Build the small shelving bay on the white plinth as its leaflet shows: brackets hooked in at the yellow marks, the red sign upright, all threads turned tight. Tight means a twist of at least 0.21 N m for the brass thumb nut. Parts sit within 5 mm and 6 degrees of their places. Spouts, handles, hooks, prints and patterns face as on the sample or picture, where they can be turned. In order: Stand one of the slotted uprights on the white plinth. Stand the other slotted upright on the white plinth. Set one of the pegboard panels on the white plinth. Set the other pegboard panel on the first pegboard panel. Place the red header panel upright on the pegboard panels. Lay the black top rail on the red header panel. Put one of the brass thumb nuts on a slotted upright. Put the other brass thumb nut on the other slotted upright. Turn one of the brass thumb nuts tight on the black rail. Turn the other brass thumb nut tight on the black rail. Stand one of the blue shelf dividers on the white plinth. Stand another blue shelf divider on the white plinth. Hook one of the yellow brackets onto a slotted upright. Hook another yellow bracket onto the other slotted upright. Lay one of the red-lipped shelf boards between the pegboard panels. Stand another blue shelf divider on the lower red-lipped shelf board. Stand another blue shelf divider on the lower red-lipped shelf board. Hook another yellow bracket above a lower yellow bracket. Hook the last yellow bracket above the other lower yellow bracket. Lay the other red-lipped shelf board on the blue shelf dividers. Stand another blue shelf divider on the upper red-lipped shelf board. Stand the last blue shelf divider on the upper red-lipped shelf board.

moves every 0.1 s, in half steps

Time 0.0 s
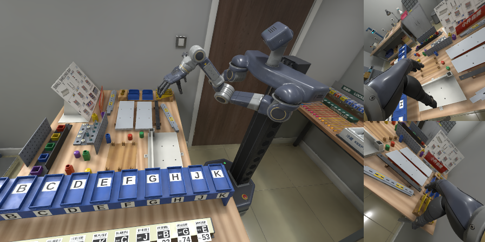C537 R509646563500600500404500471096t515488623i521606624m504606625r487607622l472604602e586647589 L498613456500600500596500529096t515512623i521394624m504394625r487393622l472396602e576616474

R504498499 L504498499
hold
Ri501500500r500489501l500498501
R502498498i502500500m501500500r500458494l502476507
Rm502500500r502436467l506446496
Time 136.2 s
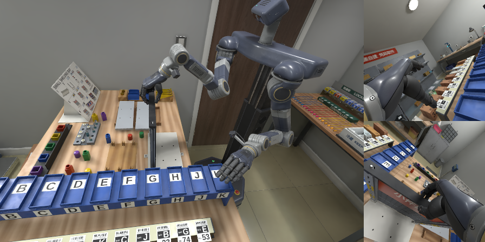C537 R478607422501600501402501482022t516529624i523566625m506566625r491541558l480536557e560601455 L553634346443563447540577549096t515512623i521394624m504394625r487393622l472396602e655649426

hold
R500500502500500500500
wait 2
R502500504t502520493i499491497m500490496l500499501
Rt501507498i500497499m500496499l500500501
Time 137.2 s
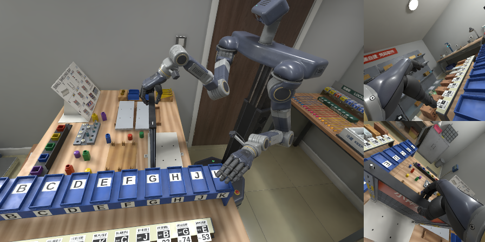C537 R478608422501600501402502481028t516526624i523569625m506568625r491541558l479537557e560601455 L553634346443563447540577549096t515512623i521394624m504394625r487393622l472396602e655649426

R500500504t500494500i500505500m500505500r500500503l500501501
Rt500496500i500503500r500500504
Rr500499503
Ri500500501r499500502l500501501
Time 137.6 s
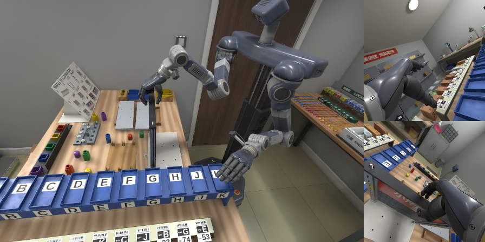C537 R478608422501600501402502481037t516521624i523573625m506573625r491541561l479538558e560602455 L553634346443563447540577549096t515512623i521394624m504394625r487393622l472396602e655649426

R502496502t499500500r499500502
R502480502r500500502
R500464504r500500502l500501501
R500458504r500500502
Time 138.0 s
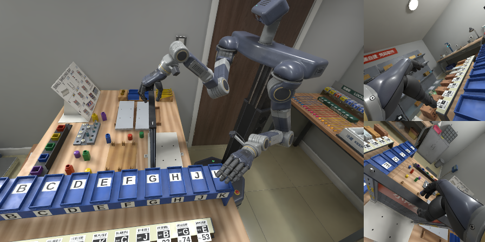C537 R478603422501600501402502481037t515521624i523573626m506573625r490541563l479539559e559599455 L553634346443563447540577549096t515512623i521394624m504394625r487393622l472396602e655649426

R502462504r500500502e496468494
R502476504r500500502
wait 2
Rr500499501
Rt500496500i500504500m500504500
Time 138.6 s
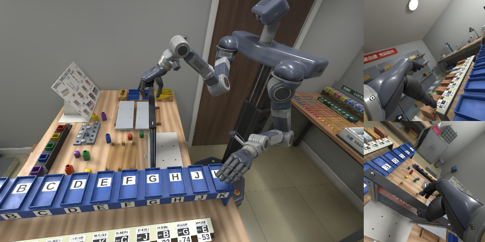C537 R478600422501600501402502481037t515521624i523573626m506573625r490541566l479539560e558595454 L553634346443563447540577549096t515512623i521394624m504394625r487393622l472396602e655649427

Rt500487500i500513500m500513500
Rt500479500i500520500m500520500
Rt500474500i500525500m500525500
Rt501478499i500521499m500522500
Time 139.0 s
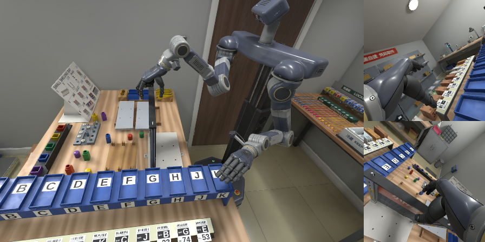C537 R478600422501600501402502481077t515501625i523594626m506593626r490540566l479539560e558595454 L553634346443563447540577549096t515512623i521394624m504394625r487393622l472396602e655649427

hold
hold
hold
Rt500499500i500501500
R500496504t500503501i500493501m500496500
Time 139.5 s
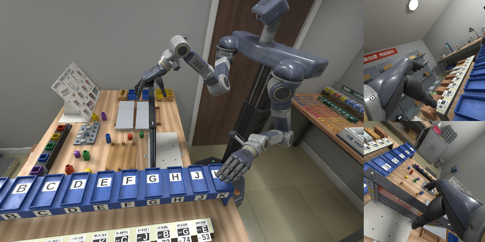C537 R478600422501600501402502481096t516488623i524606624m506606625r490540566l479539560e558595454 L553634346443563447540577549096t515512623i521394624m504394625r487393622l472396602e655649427

R494490512t499511501i500484501m500488500
R489480524t500513501i500486501m500488500
R481474539500498500500t500512500i500489500m500488500
R478472547t500511500i500489500m500488500
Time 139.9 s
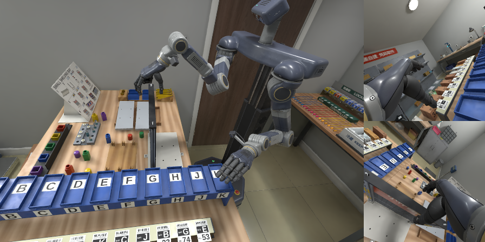C537 R476596426501600502402502481076t515501624i523590626m506594625r490540566l479539560e556593454 L553634346443563447540577549096t515512623i521394624m504394625r487393622l472396602e655649427

R481484541t500513500i500489500m500488500
R489498530t500514500i500489500m500488500
R495504518t500511500i500495500m500490500
Rt500503500i500496500m500495500
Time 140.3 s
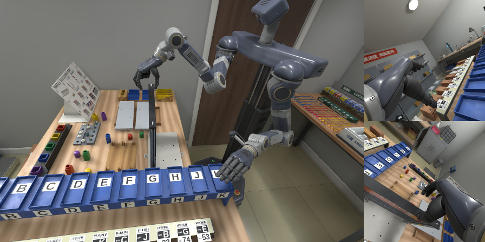C537 R472595433501600501402502480047t515516624i523577626m506579625r490540566l479539560e553593455 L553634346443563447540577549096t515512623i521394624m504394625r487393622l472396602e655649427

Rt500502500m500496500
Rt500501500i500497500r500500499
Ri500499500 B501499500
Rt500505499i500497499m500497499 B507495496
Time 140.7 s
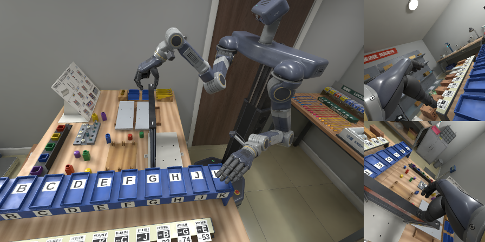C537 R472595433501600502402502480042t515517625i523574626m506575625r490540566l479539560e553593455 L553634346443563447540577549096t515512623i521394624m504394625r487393622l472396602e654649427

Rt500501500i500501500m501500500 B519487490
Rm500501500 B532478483
B541471479
Rr500500501 B544468477
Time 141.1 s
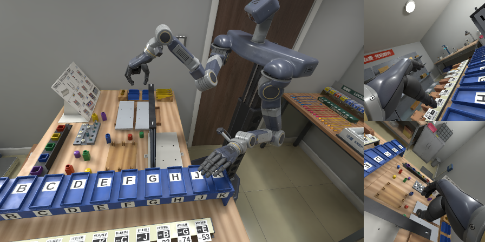C537 R456594442501600502401501485042t515519624i523575626m506575625r490540566l479539560e537593461 L533634351440563450542578547096t515512623i521394624m504394625r487393622l472396602e637649427

B543470477
B536474480
B525482486
B512491494
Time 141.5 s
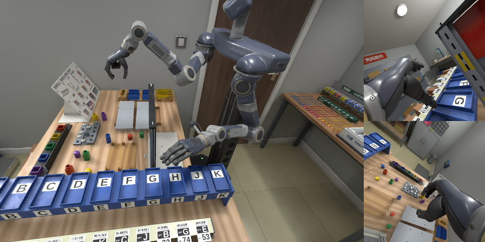C537 R432595456502600501400502491042t515518624i523575626m506576625r490540566l479539560e517593469 L503634361438563453545577545096t515512623i521394624m504394625r487393622l472396602e615649430

hold
hold
hold
hold
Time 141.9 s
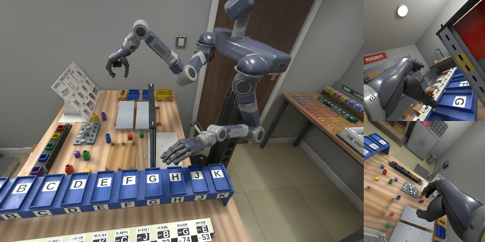C537 R434594455501600502400501491042t515518624i523575626m506576625r490540566l479539560e516593469 L506634360438563453545578545096t515512623i521394624m504394625r487393622l472396602e614649430

hold
hold
hold
hold
